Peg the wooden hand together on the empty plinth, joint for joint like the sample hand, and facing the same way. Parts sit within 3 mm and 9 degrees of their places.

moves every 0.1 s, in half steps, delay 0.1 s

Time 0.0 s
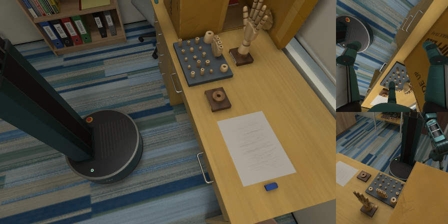C560 R466628487500600500597500525148t500416653i573542653m427542653e444550442

hold
R500494500
R500480500e500480500
R500464500e500464500
R500454500e500454500
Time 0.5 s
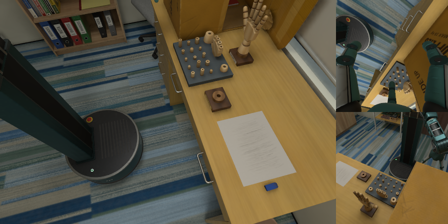C560 R466626487500600500597500525148t500416653i573542653m427542653e444549442

R499460499e500458500
R500470500e500474497
hold
hold
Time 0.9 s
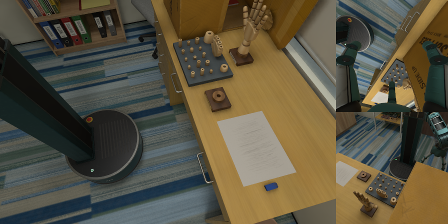C560 R465618487500600500597500525148t500416653i573542653m427542653e444541442

hold
hold
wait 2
R501504499
R506512503501502499500
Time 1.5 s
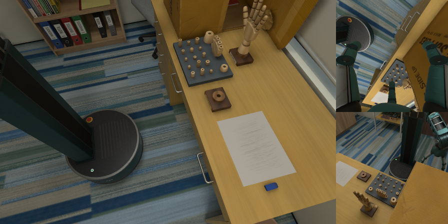C560 R466618487500600500597500525148t500416653i573542653m427542653e444541442

R509522505503504497500
R512530508505506494500
R513538507505508491500e498544493
R514546505507508490500e494562489
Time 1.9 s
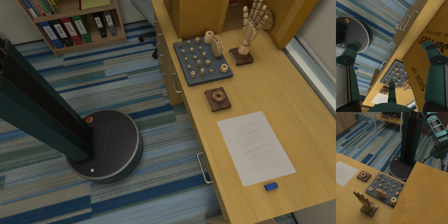C560 R467622488502600502597498523148t500416653i573542653m427542653e443547441

R514552505508508491500e488574481
R513554501509510490500e488584478
R510554498509512490500
R507552493511512488500
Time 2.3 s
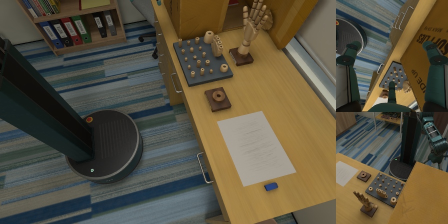C560 R470633489509599506598490516148t500416653i573542653m427542653e441561438

R502550489511512488500
R498546482511512488500
R494540480509512490500
R491534478511512491500
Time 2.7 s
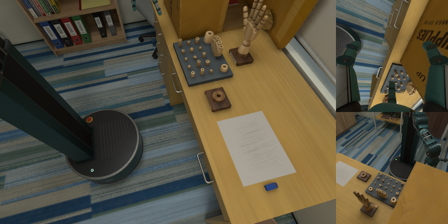C560 R471643487518598512598481506148t500416653i573542653m427542653e436579430

R489528476510510493500
R489524476508508494500
R489516479507508493500
R491512483505506494500
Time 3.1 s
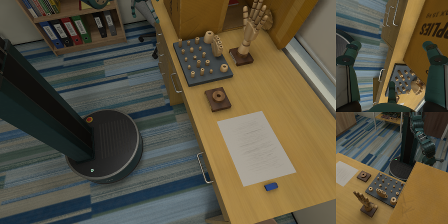C560 R469649482524596517597476498148t500416653i573542653m427542653e430591422

R492508488503504497500
hold
hold
R500500500
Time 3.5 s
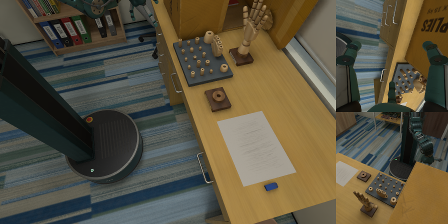C560 R468651480527594519596473494148t500416653i573542653m427542653e426596418

hold
hold
R506504484500506500500t500504500i497498500m503498500
R516510465500514500500t500509500i492495500m508495500
R530516438501526501500t500512500i490494500m510494500
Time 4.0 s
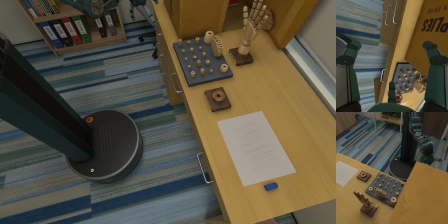C560 R468651479527594518596473493148t500417653i572542653m428542653e426597417

R541514420501534501500t500510500i491495500m509495500
R547512410500538503500t500507500i491495500m509495500
R547506413499540501500t500505500i491495500m509495500
R546502417499540501500t500505500i491495500m509495500
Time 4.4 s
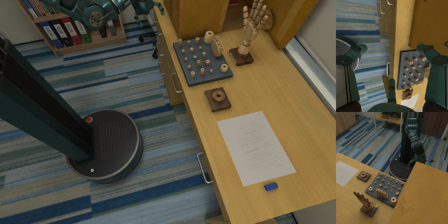C560 R476654464530595513593475472123t500430653i561535653m440535653e426602408

R543500420500540503500t500506500i491495500m509495500
R543498420500540503500t500507500i490494500m510495500
R542496419500540503500t500508500i490494500m510494500
R538494418500540503500t500508500i490494500m510494500
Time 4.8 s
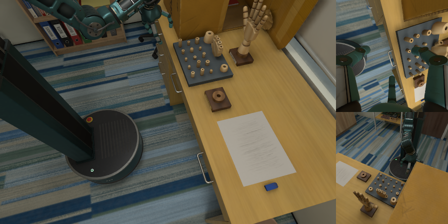C560 R485654447530595504581477447102t500437653i550529653m450529653e427604399

R535492418500540503500t500508500i490494500m510494500
R531492419502540504500t500508500i490494500m510494500
R528494420502540504500t500508500i495497500m505497500
R523494418502538504500t500510500i496498500m504498500
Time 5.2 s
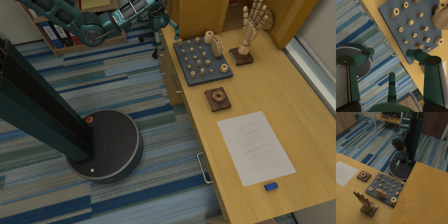C560 R492652430527596497563479425077t500447653i538522653m462522653e428606392

R519492417502538504500t500512500
R513492417502540504500t500507499i489493497m511493497
R509494419502540504500t500501500i499499500m501499500
R506494419502540504500t500504499i497498499m503498499
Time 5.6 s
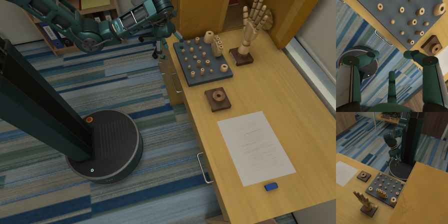C560 R496651413522597491541483410061t500459653i533519653m467519653e428607386

R504492419503538503500t500502500i505503501m495503501
R499494421503538503500
R494494421504540504500
R491492424504540504500
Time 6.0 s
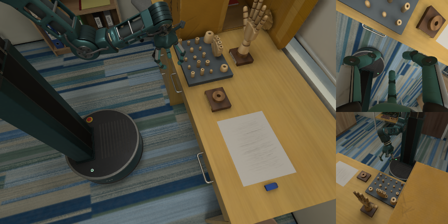C560 R497650396517598488515486402060t500461652i533519652m467519652e426608379

R487492426504538504500
R483494427504538504500
R480494427504540504500
R477494430506540503500
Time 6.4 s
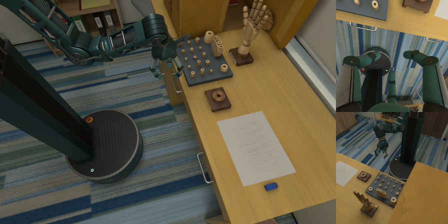C560 R494648380510599488487490401062t500461652i534520652m466520652e423610374

R475492433507538504500
R472492436507538504500
R470492438507538504500
R468492440506538503500
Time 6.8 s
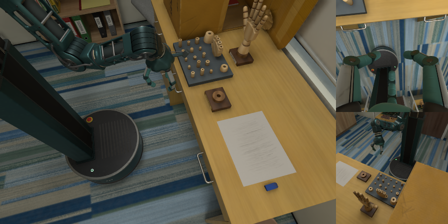C560 R489647366505600492460494408062t500461652i534520652m466520652e419611369

R466490442506540503500
R462492446509540502500
R464492451509536502500
R470494462506528503500
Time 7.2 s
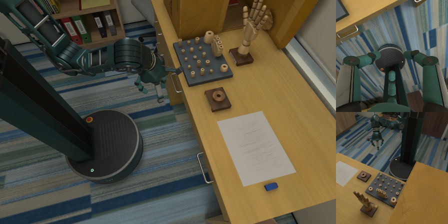C560 R482645354501600496436498423062t500461652i534520652m466520652e413613366

R479494475504520501500
R488496489
hold
R500502500499500501500
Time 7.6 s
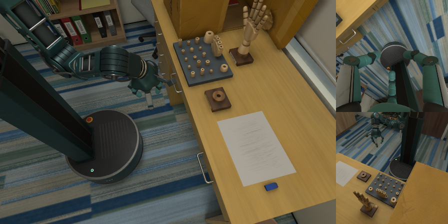C560 R477644349501600500425501433062t500461652i534520652m466520652e410613365

hold
hold
B500500501
B500500507
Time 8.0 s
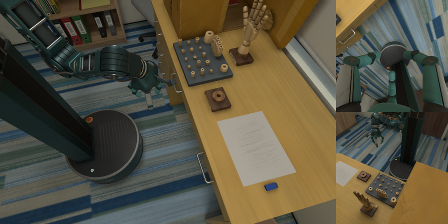C560 R477644348500600500425500433062t500461652i534520652m466520652e410613365

B500500518
B500500533
R500500503 B500500546
B500500558
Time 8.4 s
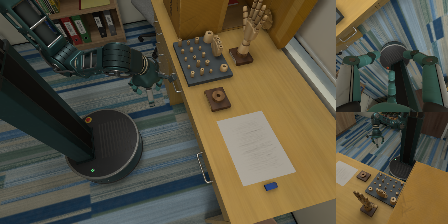C560 R478644353500600500429500430062t500461652i534520652m466520652e411613367

R500500503 B500500567
B500500573
B500500578
B500500580
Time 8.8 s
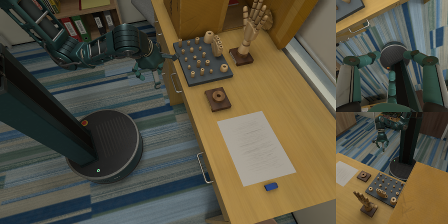C560 R479644373500600500442500418062t500461652i534520652m466520652e411613374

B500500579
B500500575
B500500569
B500500561
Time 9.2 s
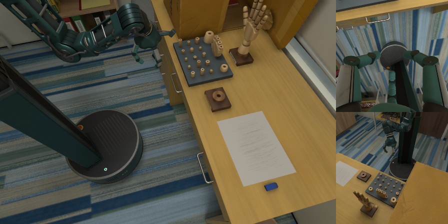C560 R476644397500600500462500407062t500461652i534520652m466520652e409613383

B500500551
B500500539
B500500526
hold
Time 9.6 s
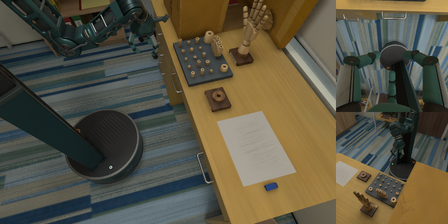C560 R471644413500600500477500403062t500461652i534520652m466520652e407613389

R500500497 B506500499
B516500490
R503500500 B530500484
B542499478
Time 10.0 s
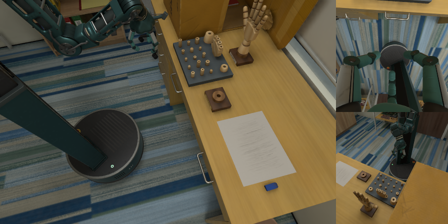C560 R471643415501600500478500402062t500461652i534520652m466520652e408613391

B552499472
B560498469
B565498467
R501500499 B567498465
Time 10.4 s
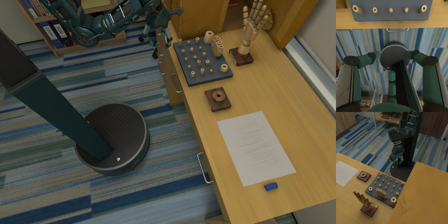C560 R488644424500600500471500404062t500461652i534520652m466520652e423613403

B567498466
B563498467
B558498470
B549499475
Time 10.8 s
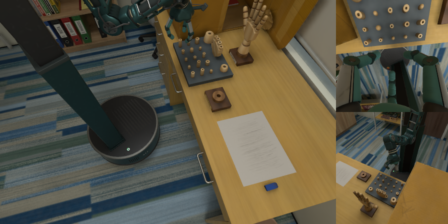C560 R511644432500600500461500408062t500461652i534520652m466520652e444613418

B539499481
B527499487
B514500493
R496498499
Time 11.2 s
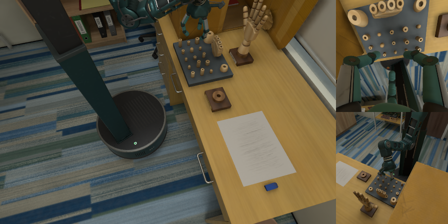C560 R527644436500600500456500410062t500461652i534520652m466520652e458613426

hold
hold
hold
hold
